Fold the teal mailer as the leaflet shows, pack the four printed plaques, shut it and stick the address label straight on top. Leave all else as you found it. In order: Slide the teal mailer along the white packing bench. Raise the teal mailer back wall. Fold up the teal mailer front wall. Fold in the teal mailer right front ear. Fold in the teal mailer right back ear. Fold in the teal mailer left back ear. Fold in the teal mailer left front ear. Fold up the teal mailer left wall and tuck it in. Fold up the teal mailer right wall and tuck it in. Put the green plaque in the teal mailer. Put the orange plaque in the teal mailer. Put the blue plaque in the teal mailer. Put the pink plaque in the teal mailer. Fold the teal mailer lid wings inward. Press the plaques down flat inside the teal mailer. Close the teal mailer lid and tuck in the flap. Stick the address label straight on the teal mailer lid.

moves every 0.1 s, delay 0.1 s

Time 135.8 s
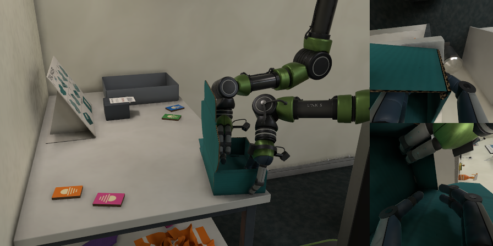C523 R528625475492538408497407463030t500476645i512523646m488523647e610568549 L547642464476597492510494401002t500514646i512495642m488494643e635567453

R502520468492501500500
R501519481 L502514501
R501518490 L502515501
R500516496
R501515499i500498500 L502515501
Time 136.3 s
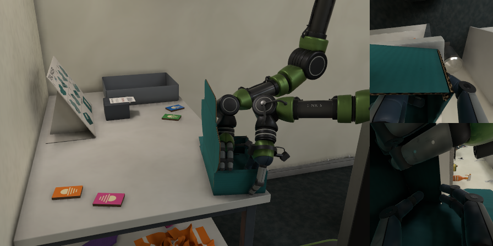C523 R528632466491530405497405470034t500476645i512528647m488526648e606567546 L547642464475597491510494401002t500515646i512495641m488495643e635567453

R501513499i500494500m500496499
R500510499501500499500i500490499
Rt500502500i500494499m500492498
Rt500512496i500487497m500484495
Rt500520492i500479495m500476493
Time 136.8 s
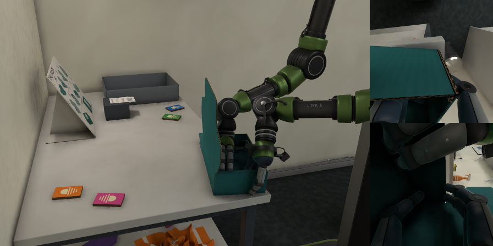C523 R528633466492529405498404471036t500480644i512533647m488532648e605567546 L547643464475597491511494401002t500515646i512496641m488496642e634567453

Rt500522490i500475493m500472491
Rt500512494i500478495m500473492
Rt500481508i500493501m500492499 Li500509499
Rt500477510i500493502m500492499 Li500512498
R501507500i500491501m500491498 Li500511499
